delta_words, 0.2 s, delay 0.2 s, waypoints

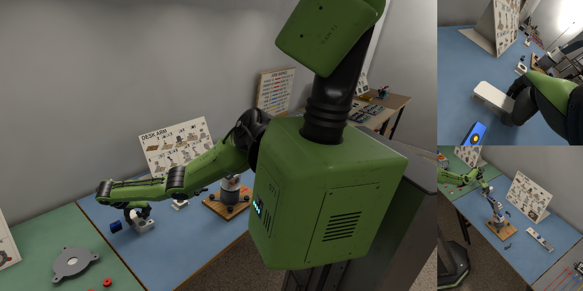R -284 787 822, 0 100 0, 70 0 71, 43, tips 15 18 125, 24 76 126, 6 76 125, -10 40 66. Base. Camera 826, 3 46 89, 100 -6 0

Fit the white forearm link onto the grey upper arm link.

R right 1 tipaway 0 close 9t500505500i500494500m500495500r500500500 B500500500
